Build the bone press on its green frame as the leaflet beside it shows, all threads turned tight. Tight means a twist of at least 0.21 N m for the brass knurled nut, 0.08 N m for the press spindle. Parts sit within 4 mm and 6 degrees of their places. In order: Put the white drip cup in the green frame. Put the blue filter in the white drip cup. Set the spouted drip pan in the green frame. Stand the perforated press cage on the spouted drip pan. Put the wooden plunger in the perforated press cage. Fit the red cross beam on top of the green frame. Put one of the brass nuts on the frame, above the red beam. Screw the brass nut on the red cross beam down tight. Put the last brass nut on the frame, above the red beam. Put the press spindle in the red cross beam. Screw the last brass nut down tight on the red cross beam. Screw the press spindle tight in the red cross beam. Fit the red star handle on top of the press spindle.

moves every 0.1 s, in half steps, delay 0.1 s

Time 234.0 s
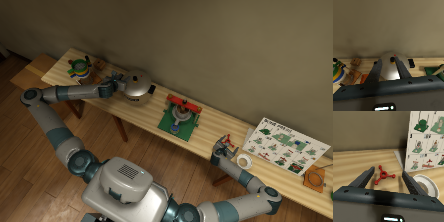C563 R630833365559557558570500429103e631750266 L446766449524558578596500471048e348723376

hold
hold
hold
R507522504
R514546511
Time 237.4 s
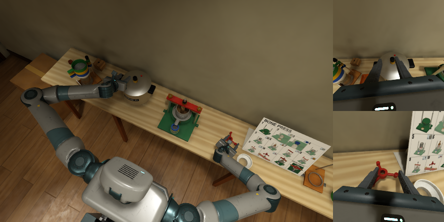C563 R634835369559557557570500429073e631750269 L447766449523558578596500471048e348723376

R434410535500492500500
R417390546500488500500 L498498499
R407380550500486500500e496448549
R403376553500486500500
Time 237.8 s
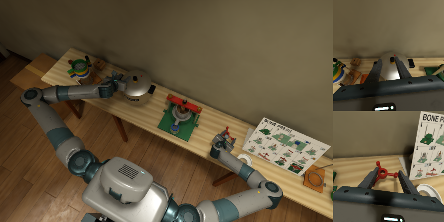C563 R622819376555557561574500433073e631744274 L447766449523558578596500471048e348723376

R400374554500486500500
R399374553499486502500
R396376554499486502500
R395380556500486500500
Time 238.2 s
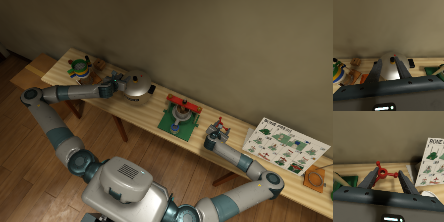C563 R606799385550558564579500439073e629734284 L447766450523558578596500471048e348723376

R389390559500486500500e463442589
R382398565500484500500e456440594
R375410568500484500500
R370420570500484500500
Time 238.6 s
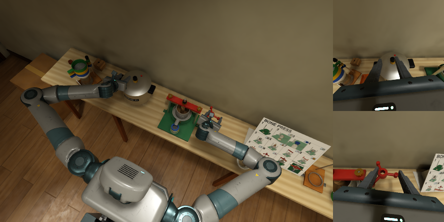C563 R587782396544558568584499446073e622725299 L447766450523558578596500471048e348723376

R365430572503486499500
R360438572503486499500
R360444572503486499500
R366454570503486499500
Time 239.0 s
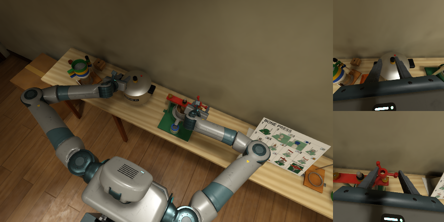C563 R564771409539558572588499453073e609719316 L446766450523558578596500471048e348723376

R395484556503488499500
R427514536
R463524517502494501500
R484516506
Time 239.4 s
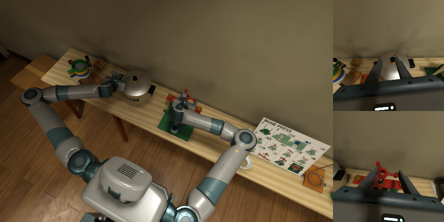C563 R550771417536557574590499457073e599720326 L446767450524558578596500471048e348723376

hold
hold
hold
hold
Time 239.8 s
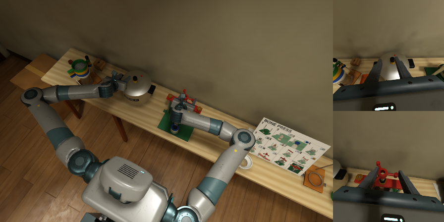C563 R549772417535557575591499458073e599720326 L447766450524558578596500471048e348723376

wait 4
R502498496
hold
hold
R505506494500502500500
R506516492500504500500
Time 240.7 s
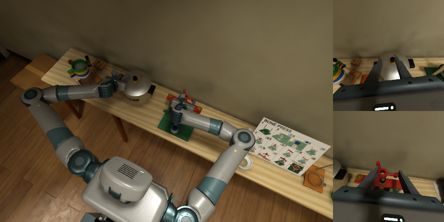C563 R549772417535557575591499458073e599721326 L446766450524558578596500471048e348723376

R505522494
R503526495
R502524496
R502524496
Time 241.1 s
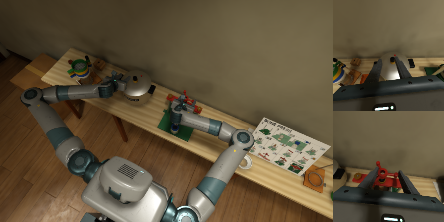C563 R550776416536557574590499457073e599723327 L446766450524558578596500471048e348723376

R502524496
R502524496
R502518496
hold
